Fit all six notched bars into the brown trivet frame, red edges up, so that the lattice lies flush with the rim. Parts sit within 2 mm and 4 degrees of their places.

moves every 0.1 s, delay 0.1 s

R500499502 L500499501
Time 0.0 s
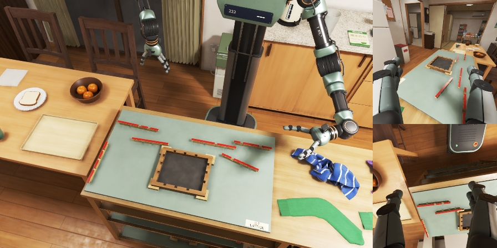C553 R461755540500600500593500465126t500425646i512574647m488574647e448669614 L616753418402511481481499598126t500575645i512426647m488426647e667722505

B500497504
B500490513
B500480526
B501470538
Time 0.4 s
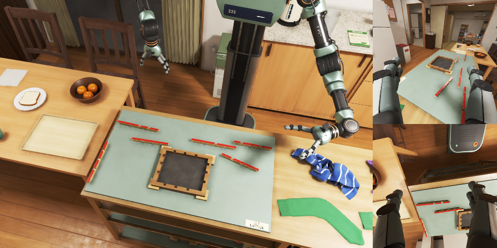C553 R461755538500600500594500467126t500425646i512574647m488574647e446670613 L619754420403511479478499598126t500575645i512426647m488426647e667722507

B502461550
B502454560
B502450566
L500499501 B503445572
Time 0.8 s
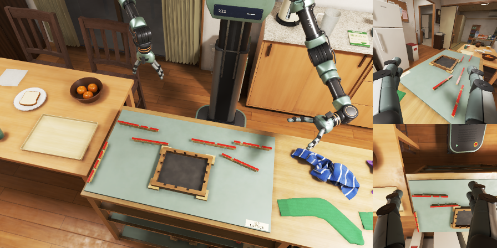C553 R453755524500600500598500482126t500425646i512574647m488574647e429670597 L627753432408511464463499593126t500575645i512426647m488426647e663722524

B504444574
B504442577
B504444574
B503446571
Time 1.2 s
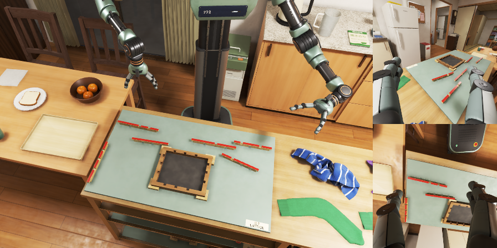C553 R446755501500600500600500505126t500425646i512574647m488574647e407670568 L637753452418511444443499582126t500575645i512426647m488426647e651722548

R500499501 B502452563
B502458556
B502466546
B501475533
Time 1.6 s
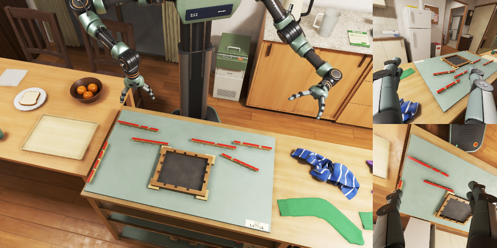C553 R444755482500600500597500523126t500425646i512574647m488574647e393670538 L641753469430511429429499570126t500575645i512426647m488426647e637722567

B500484521
B500494508
hold
hold
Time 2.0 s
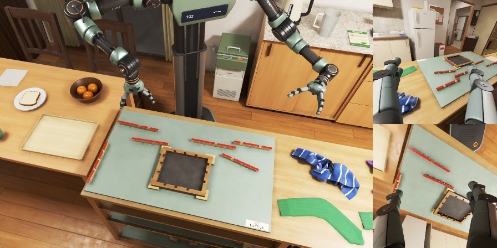C553 R445755476500600500596500529126t500425646i512574647m488574647e390670527 L642753473434511426425499566126t500575645i512426647m488426647e631722573

hold
hold
hold
hold
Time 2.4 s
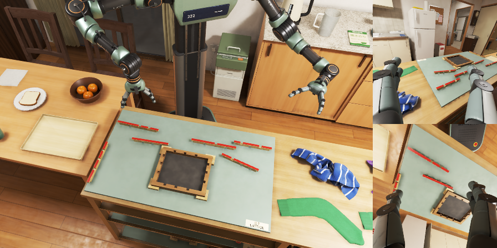C553 R446755477500600500596500529126t500425646i512574647m488574647e390670528 L643753474434511426425499567126t500575645i512426647m488426647e631722573

R498499499
R495498493498502500500
R490498484496503500500
R484499475494505500500
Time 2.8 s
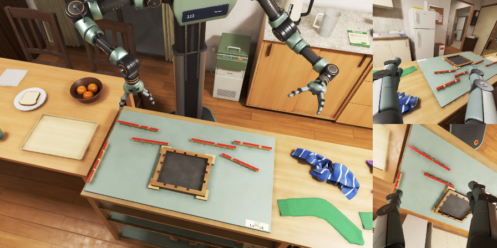C553 R444755474500600498596500527126t500425646i512574647m488574647e390672528 L643753473434511426425499567126t500575645i512426647m488426647e631722573

R478499467493506499500
R472498461492507500500
R467498458491509500500
R463500459490510500500
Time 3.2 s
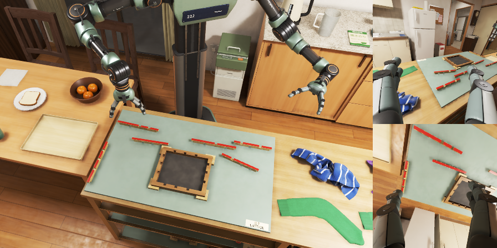C553 R434755458500599488598502517126t500425646i512574647m488574647e390676529 L643753473434511426425499567126t500575645i512426647m488426647e631722573

R458500460490511500500
R456502464492511500500
R457505469493511500500
R458508474494511500500
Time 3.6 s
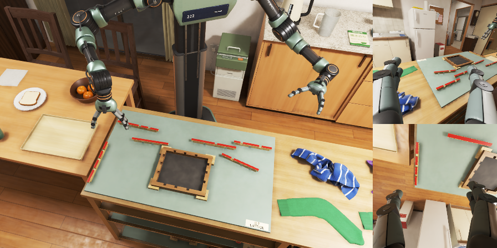C553 R415756441498597476600503501126t500425646i512574647m488574647e392684530 L643753473434511426425499567126t500575645i512426647m488426647e631722573

R460511479495510500500
R464513485497509500500
R470515490498508500500
R476516494499507500500
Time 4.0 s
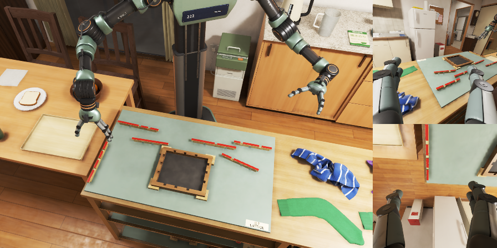C553 R399761432495596472599501486126t500425646i512574647m488574647e396694528 L643753473434511426425499567126t500575645i512426647m488426647e631722573

R481514496500506499500
R486512498500504499500
R491510500500503500500
R495506501
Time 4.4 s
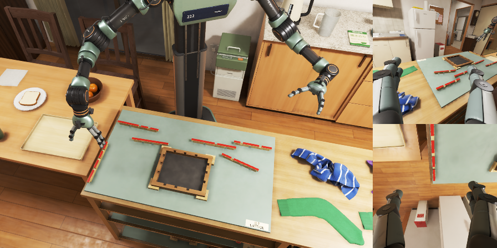C553 R391768430494596472598500479126t500425646i512574647m488574647e401700525 L643753473434511426425499567126t500575645i512426647m488426647e631722573

hold
R499499502
hold
hold
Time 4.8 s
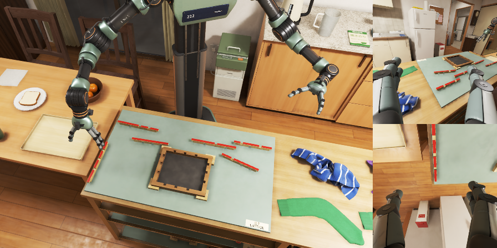C553 R390769430494596472597500478126t500425646i512574647m488574647e402702525 L643753473434511426425499567126t500575645i512426647m488426647e631722573

hold
hold
hold
R501497502
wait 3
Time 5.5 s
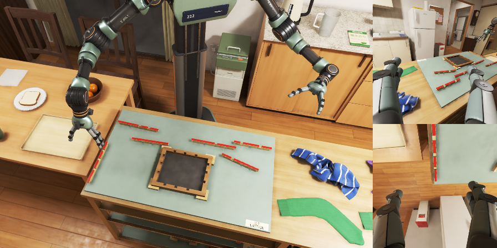C553 R390768430493596472597500478126t500425646i512574647m488574647e401701525 L643753473434511426425499567126t500575645i512426647m488426647e631722573

R501500502
R501504502e501506499 L500498501e501504502
R500508502e501511499 Le502509505
R500511501e501514499 Le503512507
R500513501e501516499 Le504514507
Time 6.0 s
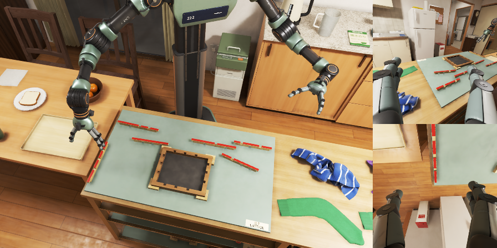C553 R390771430494596472597500478126t500425646i512574647m488574647e401703525 L643753473434511426425499566126t500575645i512426647m488426647e631724575

R500516501e501519499 Le504515508
R500517501e501519499 Le505516507
R500517501e501520499 L500499502e505516507
R500516501e501519499 Le505515506
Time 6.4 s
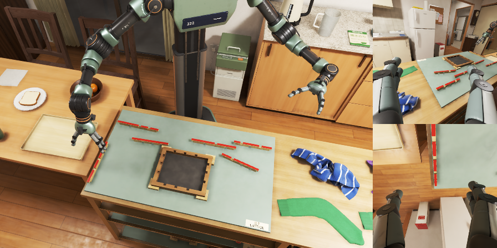C553 R390779430494596472597500478126t500425646i512574647m488574647e401711525 L643753473434511426425499567126t500575645i512426647m488426647e633731578

R500514502e501516499 Le504512504
R500511502e501513499 L500499501e503510502
R500508501e501510499 Le502507501
R500503501
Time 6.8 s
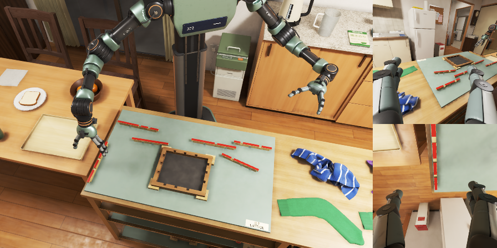C553 R390785430494596472597500478126t500425646i512574647m488574647e401717525 L643753473434511426425499567126t500575645i512426647m488426647e635736581

hold
hold
hold
R500503502t500505500i500495500m500495500
R501506501t500512500i500488500m500488500
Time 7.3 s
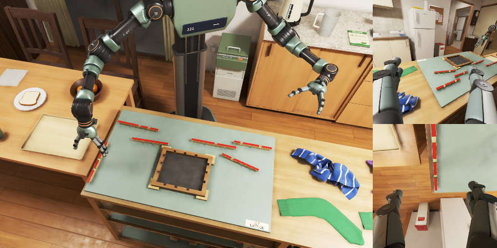C553 R390786430493596472597500478126t500425646i512574647m488574647e401718525 L643753474434511426425499567126t500575645i512426647m488426647e635737581

R501508501
R500509501t500510499i500490499m500490499
R500513502t500507500i500489500m500489500
R500515502t500506500i500489500m500489500
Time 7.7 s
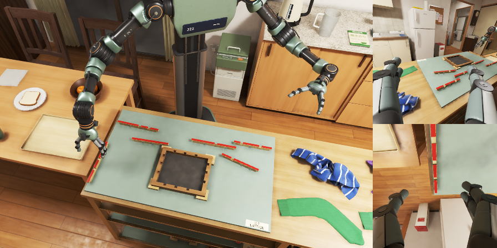C553 R390790430494596472597500478104t500439646i512560647m488560647e403721525 L643753473434511426425499567126t500575645i512426647m488426647e635737581

R500517502t500506500i500488500m500488500
R500518501t500506500i500489500m500489500
R501518501t500507500i500488500m500488500
R501517501500501500500t500508500i500488500m500488500
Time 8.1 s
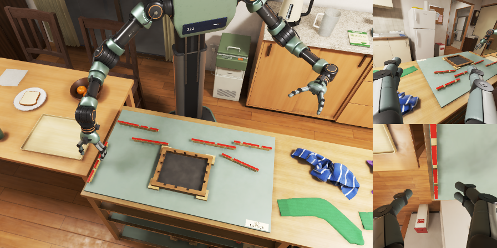C553 R390798430494596472597500478083t500446646i512546647m488546647e407725524 L643753473434511426425499567126t500575645i512426647m488426647e635737581

R500514501t500509500i500488500m500488500
R500512501t500509500i500488500m500488500
R500510502t500509500i500488500m500488500
R500507501t500509500i500488500m500488500
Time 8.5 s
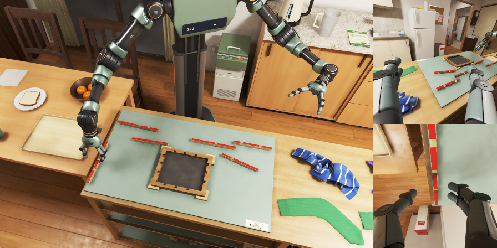C553 R390805430493596472597500477059t500456646i512532647m488532647e410729522 L643753473434511426425499567126t500575645i512426647m488426647e635737581

R500504501t500512500i500494500m500494500
R500502501t500512500i500495500m500495500
R500501501t500512500i500497500m500497500
Rt500503499i500496499m500496499
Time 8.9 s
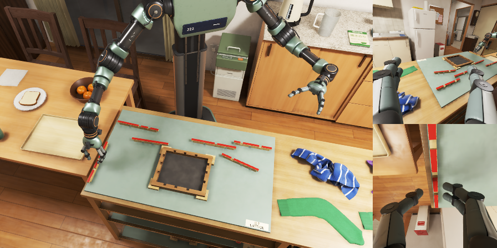C553 R390807430493596472597500477037t500469646i512523647m488523647e412730522 L643753473434511426425499567126t500575645i512426647m488426647e635737581

Rt500511496i500489497m500489497
Rt500503499i500498499m500498499
Rt500510498i500494499m500494499
R500505502t500497501i500504501m500504501
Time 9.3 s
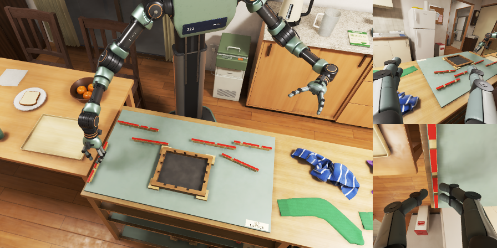C553 R391807430493596472597500477022t500478644i512516645m488516645e412730521 L643753473434511426425499567126t500575645i512426647m488426647e635737581

R499511501t500504499i500498499m500498499
R500514501t500498502i500505501m500505501
R501513501500499500500
R500511501
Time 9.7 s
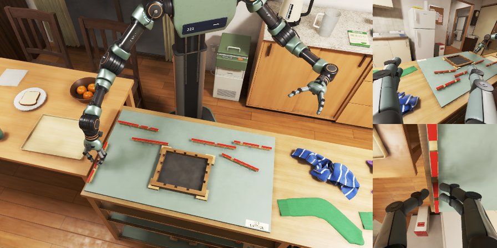C553 R390812430494596473597500477022t500479645i512518645m488518645e415731520 L643753473434511426425499567126t500575645i512426647m488426647e635737581

R500509501t500503501i500497501m500497501
R500505501t500505500
Rt500506500
Rt500506500i500495500m500495500
